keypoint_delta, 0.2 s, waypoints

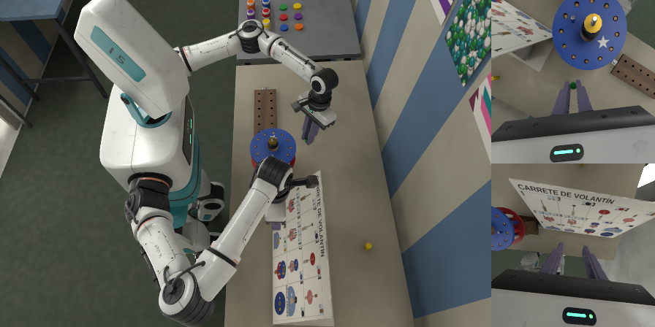R 8 911 339, 0 100 0, -4 0 -100, 48. L 130 1018 661, -12 99 -10, -60 0 80, 16. Base. Camera 1226, -7 87 49, 100 8 0

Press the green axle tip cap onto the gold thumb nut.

R500500500 L479454496503499488496499505 B500500500
